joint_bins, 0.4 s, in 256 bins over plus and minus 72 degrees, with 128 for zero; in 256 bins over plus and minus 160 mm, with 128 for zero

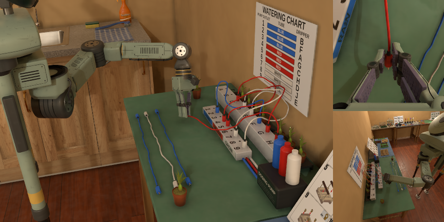R joints -58 98 90 95 63 85 42, 722 24 41, -13 -30 -94, -96 -18 20, 13. Torso joints 602. Base. Camera 134 -1215 720, 34 83 -44, 91 -41 -6

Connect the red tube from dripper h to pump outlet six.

126 117 120 118 109 133 136 0 128 128 128 128
